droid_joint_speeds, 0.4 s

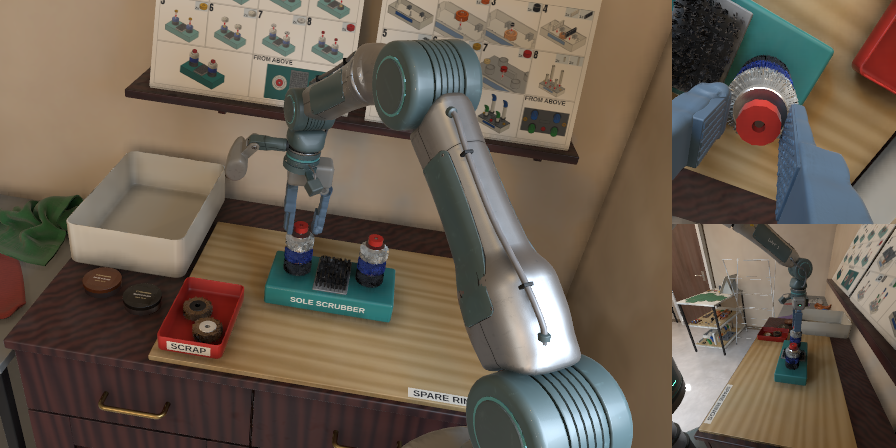R joints -25 48 75 3 55 18, 637 295 174, 1 5 -100, -10 99 5, 37. Torso joints 330. Camera -409 270 855, 84 -5 -54, 1 -99 11

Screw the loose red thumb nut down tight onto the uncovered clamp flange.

[0.00, -0.02, 0.03, -0.02, 0.09, -1.97, 0.59, 0.000]
